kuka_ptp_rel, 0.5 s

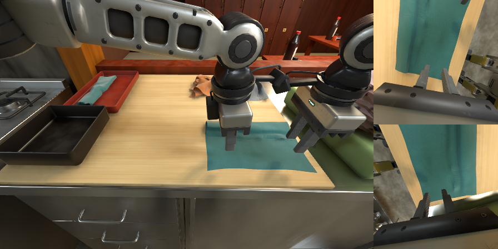R joints 123 63 -112 122 103 -87 -32, 376 -250 56, 8 0 -100, 100 -3 8, 30. L joints 115 2 -102 92 111 -71 -6, 381 -96 58, 7 -14 -99, -100 3 -8, 30. Torso joints 374. Base. Head 0 40. Camera 125 0 315, 77 0 -64, 0 -100 0

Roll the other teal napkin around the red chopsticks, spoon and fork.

R: PTP_REL {A1 -3.80, A2 0.75, A3 -1.85, A4 1.98, A5 -1.36, A6 1.73, A7 0.99}
L: PTP_REL {A1 -4.01, A2 2.43, A3 -1.75, A4 3.80, A5 -0.31, A6 5.87, A7 0.73}
